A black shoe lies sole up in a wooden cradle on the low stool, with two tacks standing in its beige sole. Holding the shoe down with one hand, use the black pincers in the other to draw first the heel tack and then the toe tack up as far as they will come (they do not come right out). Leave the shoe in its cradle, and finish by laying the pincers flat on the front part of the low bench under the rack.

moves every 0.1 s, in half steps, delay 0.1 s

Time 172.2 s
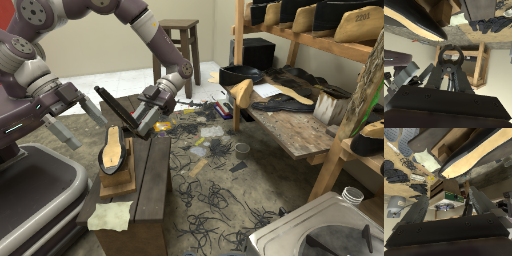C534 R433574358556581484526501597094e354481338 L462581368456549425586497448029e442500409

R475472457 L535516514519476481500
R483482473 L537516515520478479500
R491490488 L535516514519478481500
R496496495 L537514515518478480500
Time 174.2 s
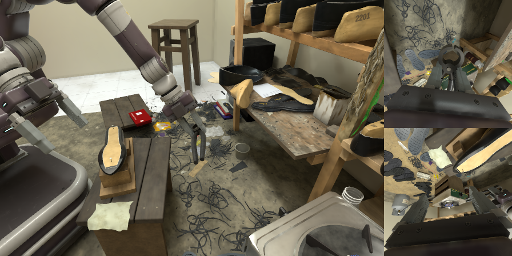C534 R429568350556582484526502597094e350476334 L508596389557581488582443509029e429498400

L599468526508486481500
L604466526506486480500
L604464526507486479500
L604464526509488480500
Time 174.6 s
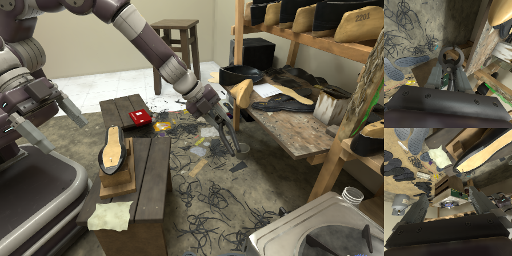C534 R429568350556582484526502597094e350476334 L529590395567574500573433513029e438504399

L602466525508488481500
L599470524508488481500
L587480520504490484500
L571494516502494488500
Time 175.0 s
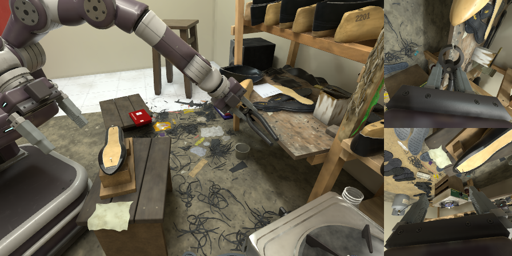C534 R429568350556582484526502597094e350476334 L550586401575565512564424516029e449513399

L552508510502498492500
L537516507501500494500
L523512503
L515506501
